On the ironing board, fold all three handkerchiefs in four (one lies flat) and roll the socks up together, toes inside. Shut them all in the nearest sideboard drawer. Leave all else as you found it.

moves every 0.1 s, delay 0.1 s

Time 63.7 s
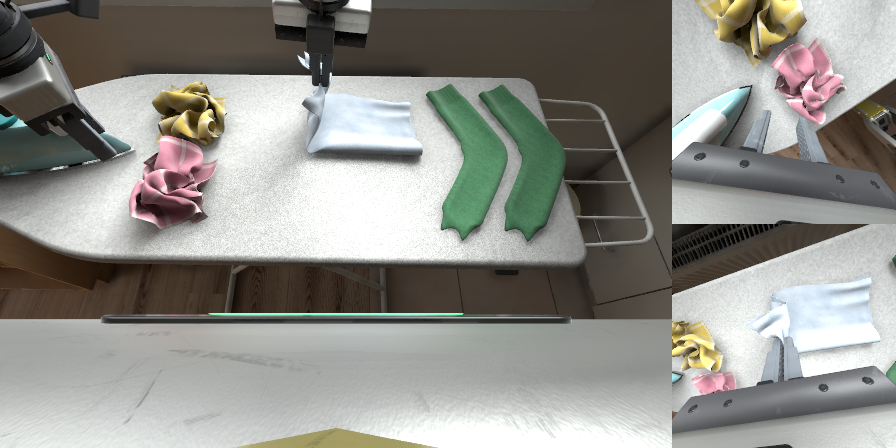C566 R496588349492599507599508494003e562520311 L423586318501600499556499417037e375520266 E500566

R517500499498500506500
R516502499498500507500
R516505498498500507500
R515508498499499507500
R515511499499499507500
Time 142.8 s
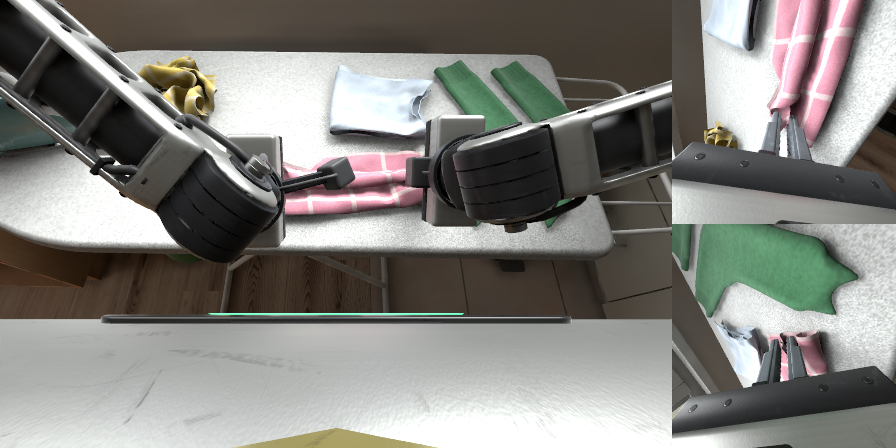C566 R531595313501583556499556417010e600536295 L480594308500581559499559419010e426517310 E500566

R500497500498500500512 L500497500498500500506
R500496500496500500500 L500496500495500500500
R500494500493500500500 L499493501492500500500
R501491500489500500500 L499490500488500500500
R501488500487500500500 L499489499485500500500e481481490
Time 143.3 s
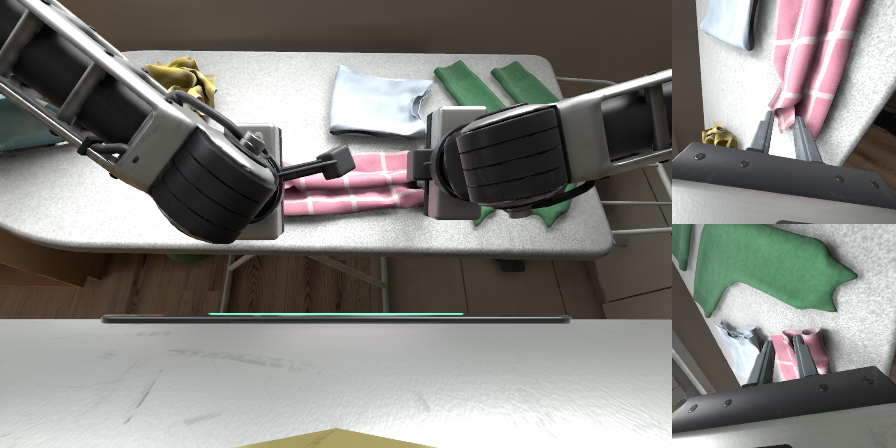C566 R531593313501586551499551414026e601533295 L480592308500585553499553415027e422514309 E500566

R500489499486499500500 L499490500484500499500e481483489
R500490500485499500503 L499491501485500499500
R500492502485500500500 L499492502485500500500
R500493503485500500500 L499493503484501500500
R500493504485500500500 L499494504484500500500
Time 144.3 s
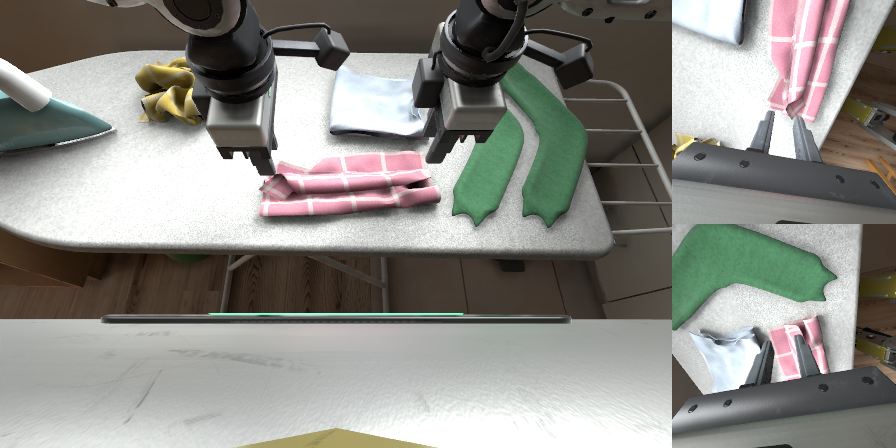C566 R532585315500600504500504400029e601525296 L479585311500600504499504400027e410507303 E500566

R500500501 L500500501499500500500
R500500501500500500500
hold
R500500500
R500501499501500500500
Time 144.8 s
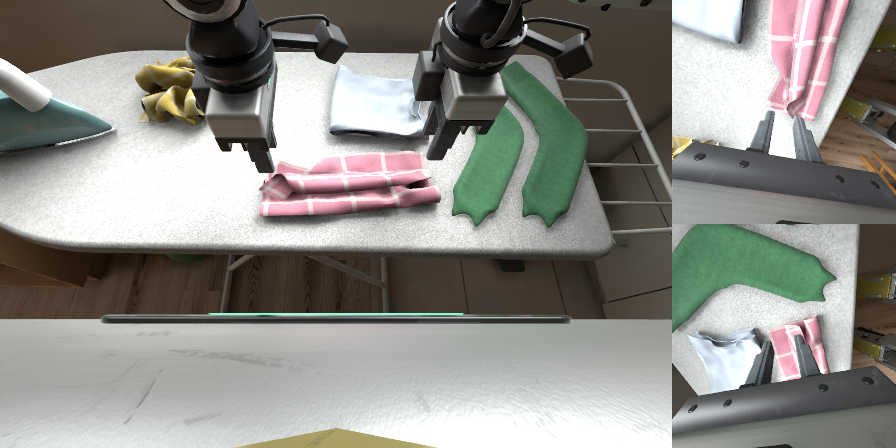C566 R532584316500600499500499400029e601525296 L478584311500600500499500400027e410508303 E500566

R500502497502500500500 L500501499
R500503494505500500497e502498498 L500503497
R499504491508501500500e504498497 L501505496
R500506490511501500500e504500497 L501507495500500500503e500501501
R500509490513500500500 L501508494e501500501
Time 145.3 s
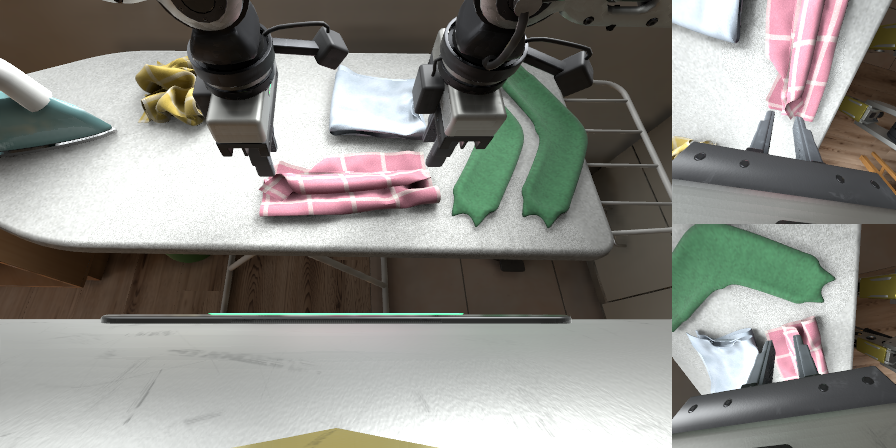C566 R532586314500600507499507400026e602525295 L479586310500600500499500400027e410508303 E500566

R500510492514500500500 L501509495e502503502
R500510494514500500500 L501510497501500500500
R500511497511500500497 L500512499
R499511499506500500500 L500512500
R499511501503500500500 L500512500
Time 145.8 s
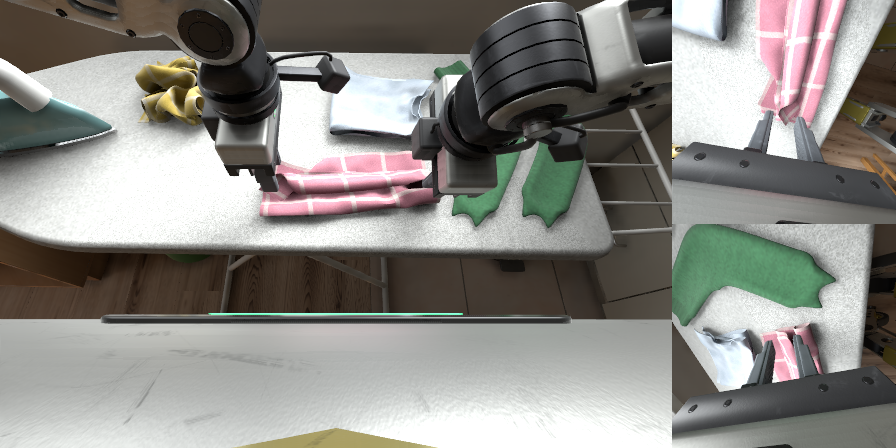C566 R532591310500595530499530405024e603528294 L479591308500600500499500400030e412510304 E500566

R500511503502500500500 L500511500
R501510503 L500509500
R500506503501500500500 L500506500
R500503502 L499504500
hold
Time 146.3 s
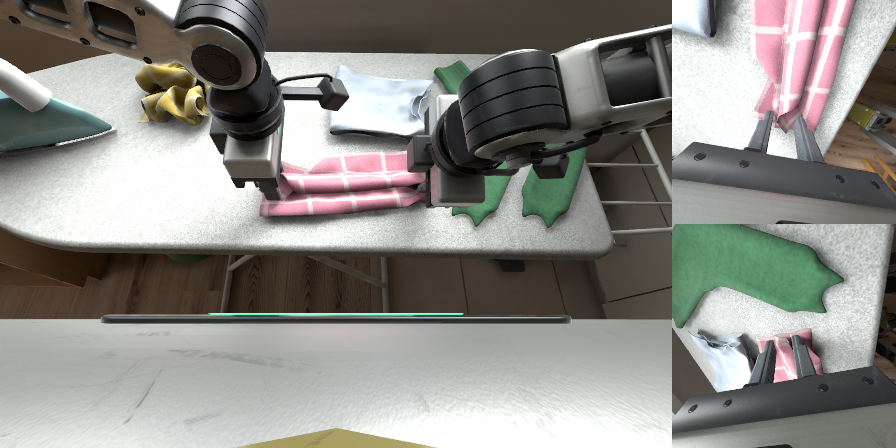C566 R531596311500594534499534406023e602531294 L479596308500600500499500400030e412514305 E500566

L500500500500500500497
L501499501500500500509
hold
L500500500
R500501501
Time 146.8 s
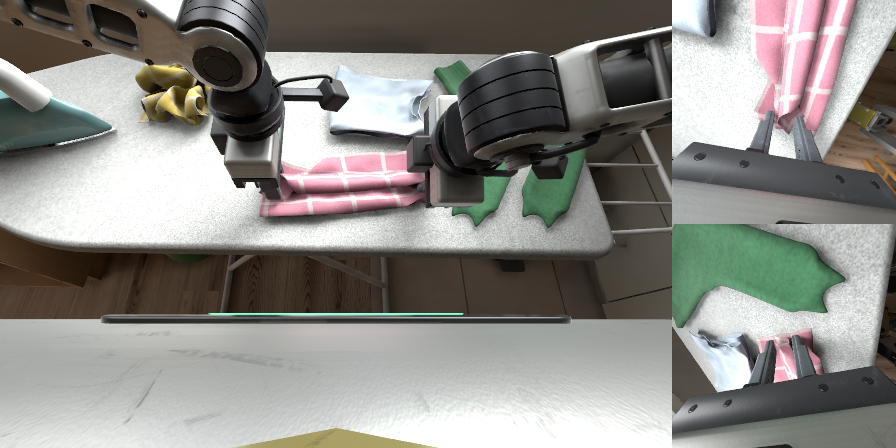C566 R531596311500594534499534406023e602531294 L479596309500600500499500400027e412514305 E500566

hold
hold
hold
hold
L500500500500500500497
hold
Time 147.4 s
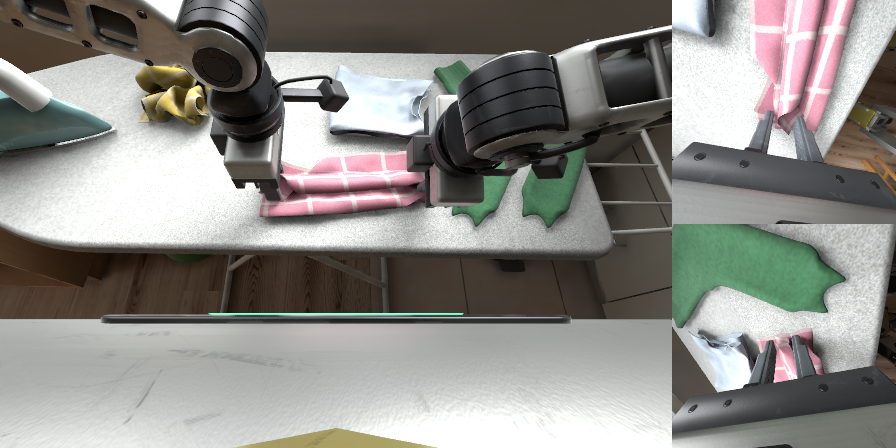C566 R531596311500594534499534406023e602531294 L479596308500600500499500400028e412514305 E500566

hold
hold
R500501500500500500492 L500500500500500500493
hold
hold
hold
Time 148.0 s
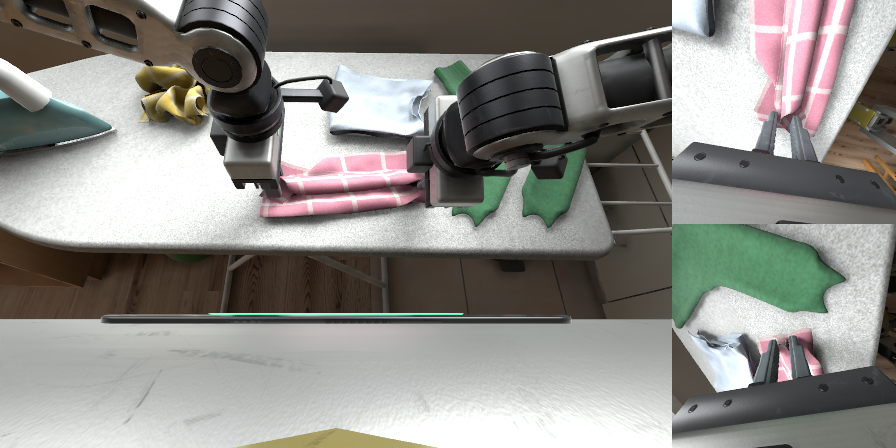C566 R531596311500594534499534406015e602532294 L479596308500600500499500400019e412514305 E500566

R500500500500500500494 L500500500500500500490
hold
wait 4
L500500500500500500505
hold
L500500500500500500497
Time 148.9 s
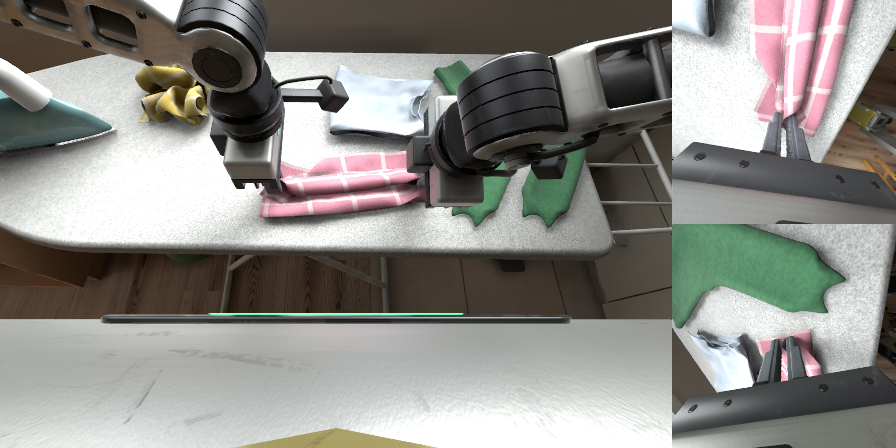C566 R531596311500594534499534406009e602532294 L479596308500600501499501400014e412514305 E500566

hold
hold
hold
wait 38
R500500500500500500497 L500500500500500500496
hold
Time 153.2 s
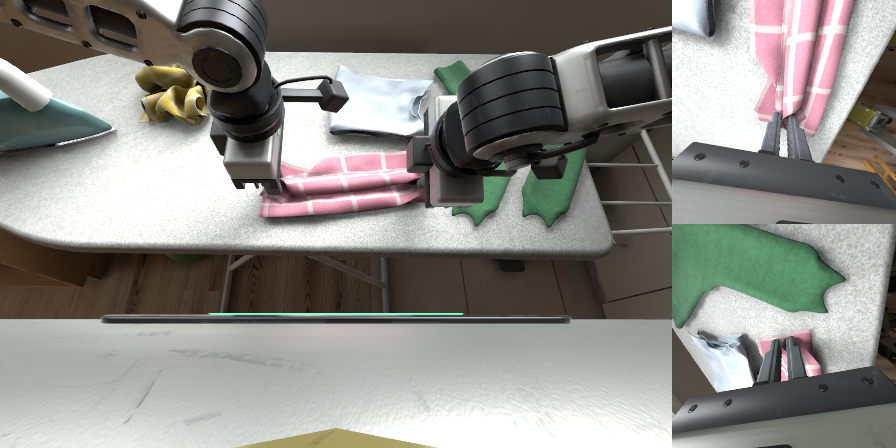C566 R531596311500594534499534406009e602532294 L479596308500600501499501400011e412514305 E500566

hold
hold
R500500500500500500495 L500500500500500500495
hold
hold
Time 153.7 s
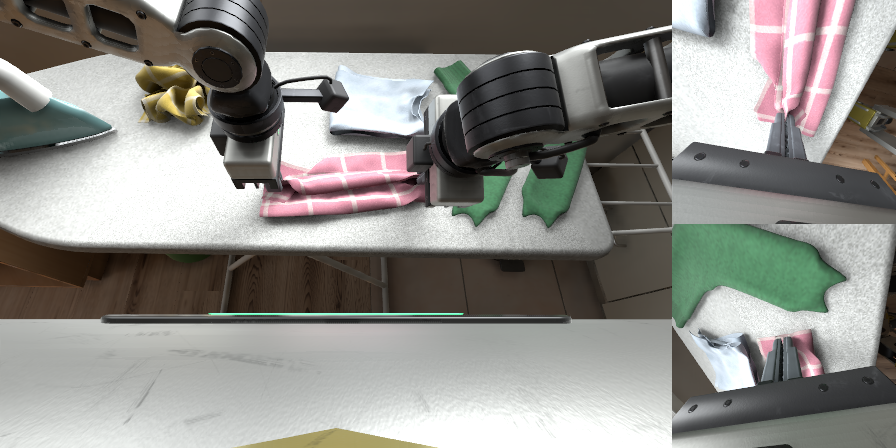C566 R531596311500594534499534406002e602531294 L479596308500600501499501400002e412514305 E500566

hold
hold
R500501500
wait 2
R500499500 L500498500
R500497499498500500500 L500496500
R500494499496500500500 L501492500
R500490499495500500500 L501489499
R500487498493500500500 L501486498
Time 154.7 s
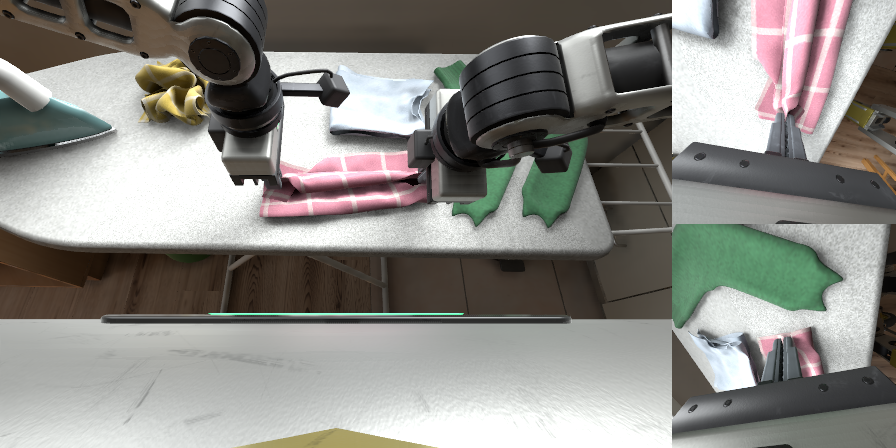C566 R531594311500595530499530405002e602530294 L479594308500600501499501400002e412513305 E500566

R500486497492500500500 L502484496499500500500
R500486496492500499500 L502483496
R500486495493500499500 L501483496e500488497
R500485494493500500500 L501482496499500500500
R500484493493500500500 L501482495
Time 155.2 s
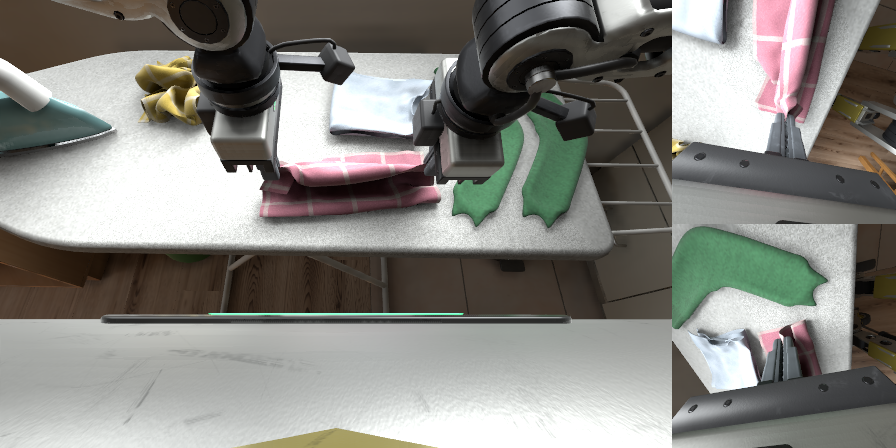C566 R531587309501599517499517401002e603526294 L480585306500600500499500400002e412508304 E500566

R500483493494500500500 L501481494498500500500
R500483492494500500500 L501480493
R501483490494500500500 L501481492498500500500
R501484490494500500500 L501483492
R500487489493500500500e499491500 L501485492498500500500
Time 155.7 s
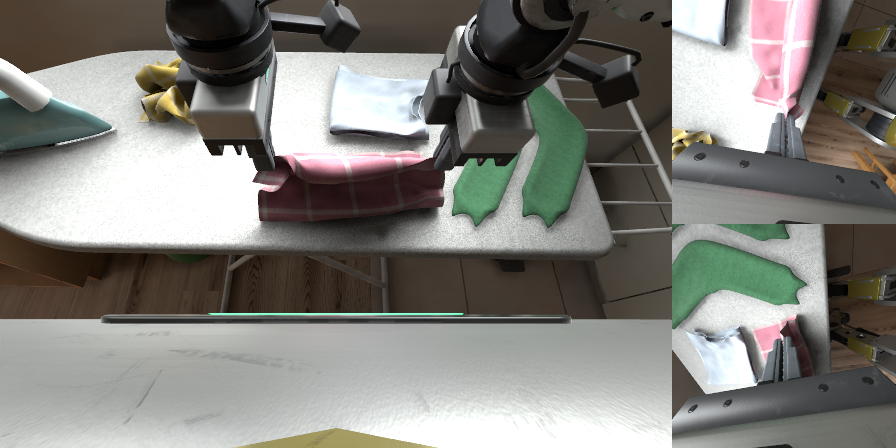C566 R532577304500600506499506400002e603522294 L480575303500600497499497400002e410503302 E500566

R500490489494500500500 L500489491
R500494489494500500500 L500494491498500500500
R500499489494500500500 L500498490
R500504489495500500500 L500502489498500500500
R500509488496500500500 L500506488498500500500
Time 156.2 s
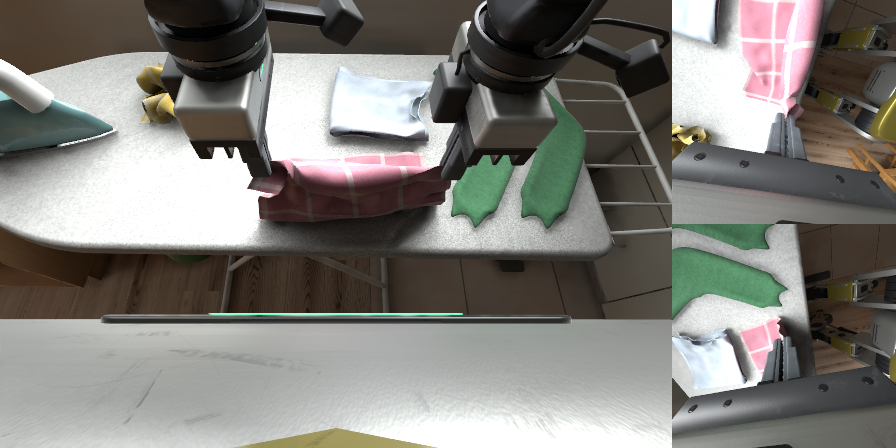C566 R532575298500600495499495400002e603520294 L480571298500600494499494400002e410501301 E500566

R500511488497500500500 L500509489498500500500
R500512490497500500500 L500510490498500500500
R500510492 L500508492
R500506495499500500500 L500505495
R500503498
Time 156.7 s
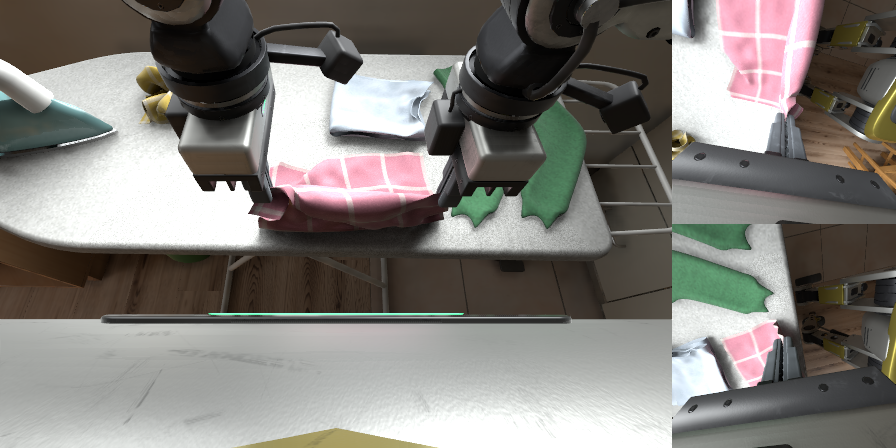C566 R532580293500600490499490401002e603523294 L480576293500600491499491400002e410503302 E500566

hold
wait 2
R500500501 L501501501
R500501502 L501503502499500500500
R500503504502500500500 L500505504
R500505505503500500500 L500506507498500500500
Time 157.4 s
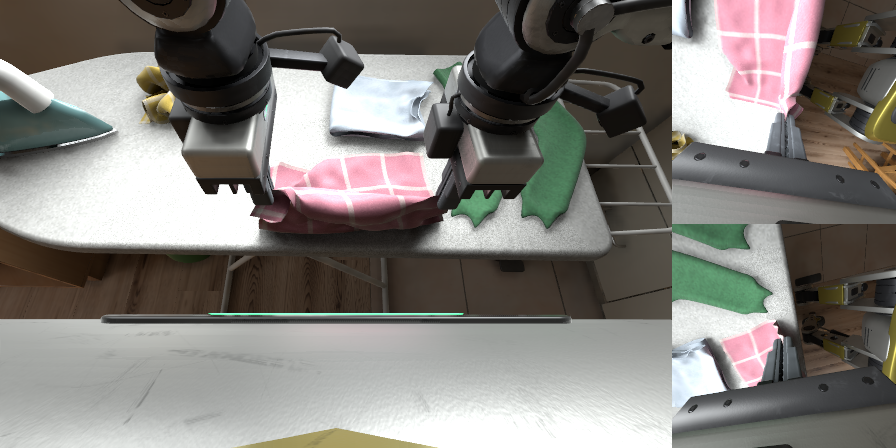C566 R532581293500599490499490401002e603524294 L481577293500600491499491400002e411504302 E500566

R500506506504500500500 L500507509497500500500
R500507507504500500500 L500508509e502503501
R500507508504500500500 L500509509498500500500
R500506508504500500500 L501509510497500500500
R499506509505500500500 L500509510497500500500
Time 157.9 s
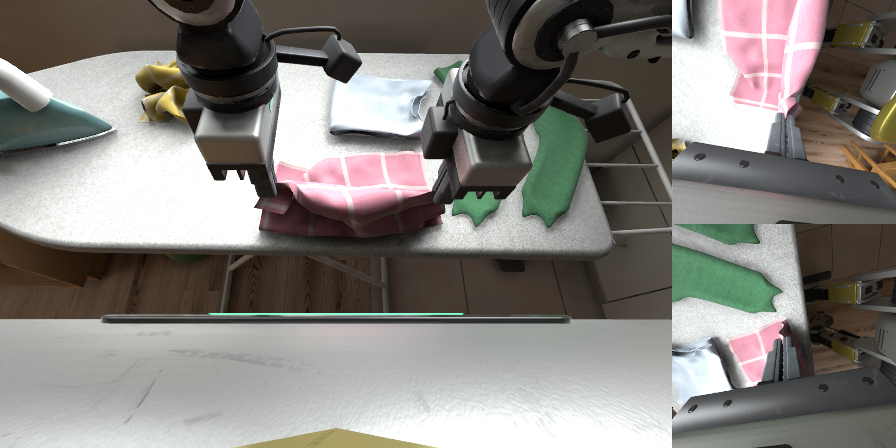C566 R532583297500600497499497400002e603525294 L481580297500599487499487401002e411506303 E500566

R499507508505500500500 L500509510497500500500
R500508508506500500500 L501508510497500500500
R500508508507500500500 L501508510496500500500
R500508509508500500500e501501500 L500508510495500500500
R500507509508500500500 L500509510495500500500
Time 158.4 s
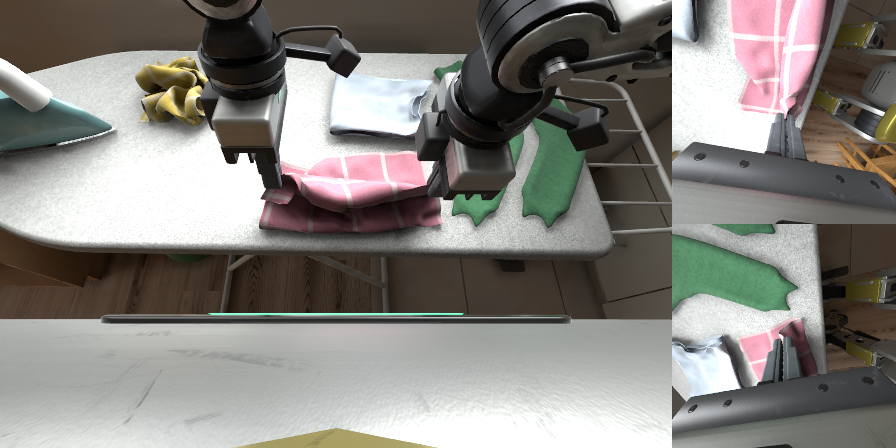C566 R531587301501600507499507400002e603526294 L481584303500598480499480402002e412510305 E500566

R500507509509500500500 L500509510495500500500
R499507508509500501500 L500509510495500500500
R499507508509500500500 L500508510495500500500
R500507508509500500500 L501509509495500500500
R500506508509500500500 L501509510496500500500
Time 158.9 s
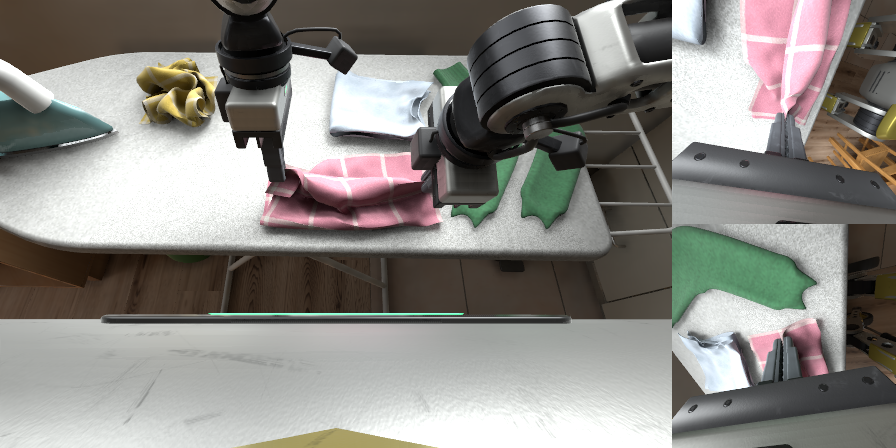C566 R531592306500597523499523403002e602529294 L481590308500596471499471404002e415516306 E500566

R500506507509500500500 L501508510496500500500
R499506506509500500500 L500507509496500500500
R500505505507500500500 L500507507497500500500
R500503503505500500500 L501505505498500500500
R500502501503500500500 L501503503
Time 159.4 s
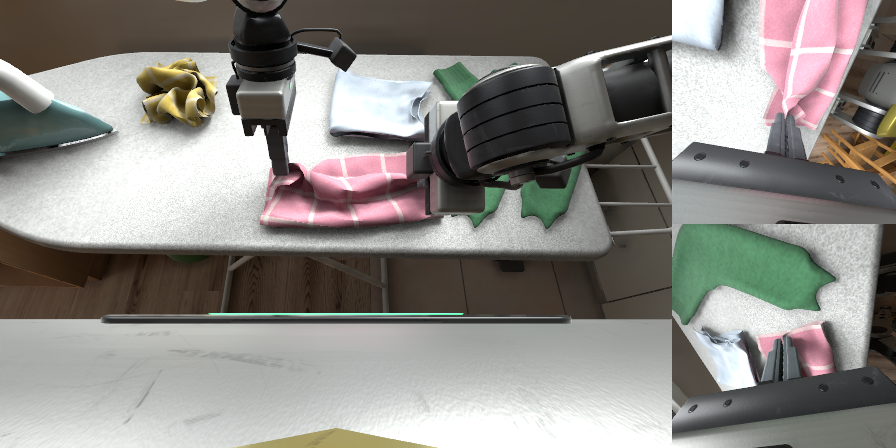C566 R531595309500593538499538407002e602532295 L481594313500593464499464407002e418520308 E500566

L500501502
hold
hold
hold
R500500501500500500510
R500500500500500500504
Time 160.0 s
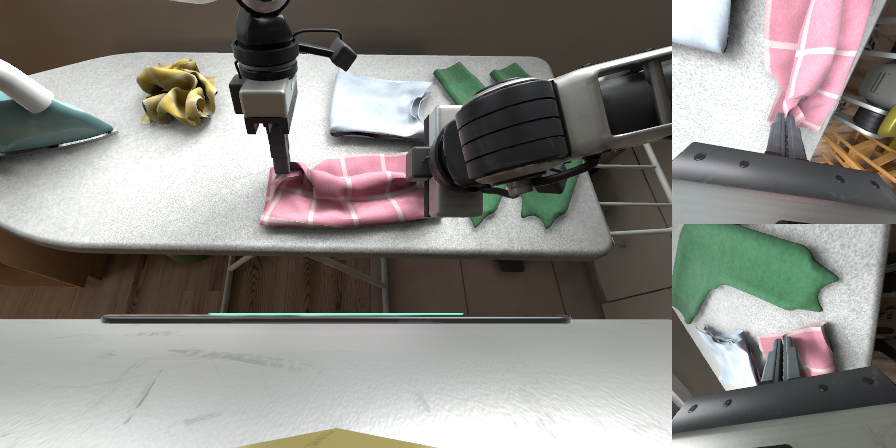C566 R531596310500592540499540408002e601533295 L482595314500593463499463407002e418521308 E500566

hold
R500500499500500500503 L500500500499500500500
R500500499500500500519
R500500498
R500498498498500500504
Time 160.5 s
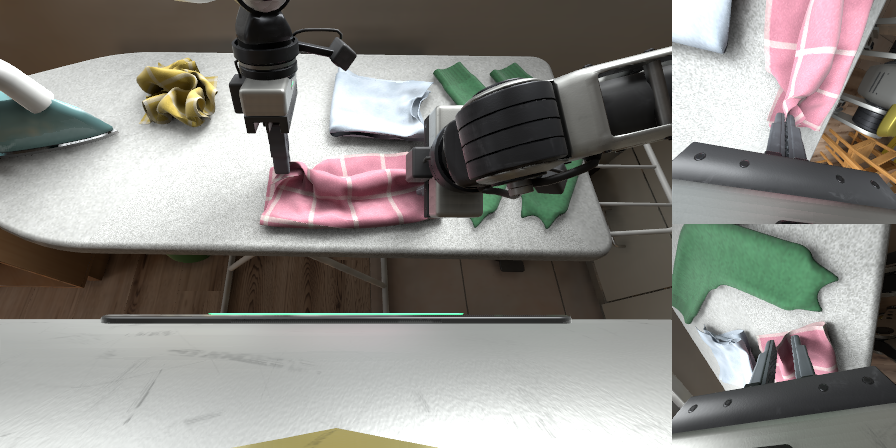C566 R531596310500592540499540408022e601533295 L482595314500593462499462407002e418521308 E500566

R500494497494500500500 L499500500
R500490498490500500500 L498500501
R501488498488500500500e504485499 L497500501
R501487499486500500500 L496500502
R501488500485500500500 L496500502
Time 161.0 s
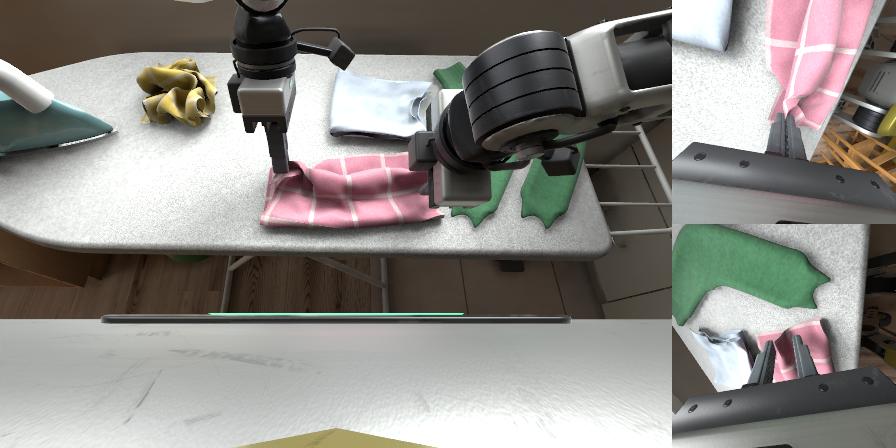C566 R531593308500595530499530405026e602529295 L481595314500593462499462407002e418521308 E500566

R500490501485500500500 L496500502
R500492502487500500500 L497500502
R500495503490500500500 L497500501
R500497502493500500500 L498500501
R500499501496500500500
